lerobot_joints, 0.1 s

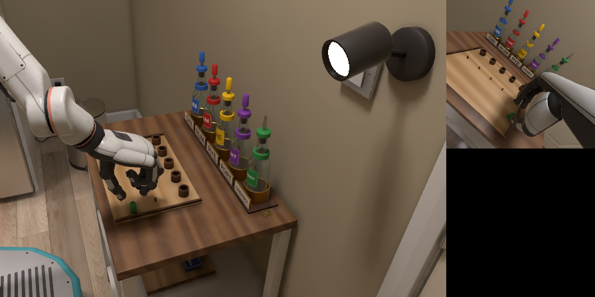R joints 42 11 130 58 37 -119, 483 -219 79, 1 1 -100, 98 17 1, 29, tips 21 41 176, 34 91 178, 9 91 177, -14 57 94, -30 56 84. Torso joints 464. Base. Camera 364 -945 690, 36 75 -56, 91 -40 5
{"j1.pos": 42.2, "j2.pos": 11.2, "j3.pos": 130.2, "j4.pos": 58.0, "j5.pos": 36.9, "j6.pos": -119.0, "grip.pos": 21, "thumb_x.pos": 21.2, "thumb_y.pos": 41.4, "thumb_z.pos": 176.4, "index_x.pos": 33.7, "index_y.pos": 91.3, "index_z.pos": 177.8, "middle_x.pos": 9.3, "middle_y.pos": 91.4, "middle_z.pos": 177.4, "ring_x.pos": -13.7, "ring_y.pos": 57.4, "ring_z.pos": 93.7, "little_x.pos": -30.0, "little_y.pos": 55.9, "little_z.pos": 84.4, "t1.pos": 464.4, "forward.pos": 0.0, "left.pos": 0.0, "turn_left.pos": 0.0}

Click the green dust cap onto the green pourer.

{"j1.pos": 42.4, "j2.pos": 12.9, "j3.pos": 130.1, "j4.pos": 60.6, "j5.pos": 36.3, "j6.pos": -121.8, "grip.pos": 21, "thumb_x.pos": 21.1, "thumb_y.pos": 41.3, "thumb_z.pos": 176.3, "index_x.pos": 33.8, "index_y.pos": 91.3, "index_z.pos": 177.8, "middle_x.pos": 9.3, "middle_y.pos": 91.4, "middle_z.pos": 177.4, "ring_x.pos": -13.7, "ring_y.pos": 57.4, "ring_z.pos": 93.3, "little_x.pos": -29.7, "little_y.pos": 56.0, "little_z.pos": 83.7, "t1.pos": 464.4, "forward.pos": 0.2, "left.pos": 0.0, "turn_left.pos": 0.0}
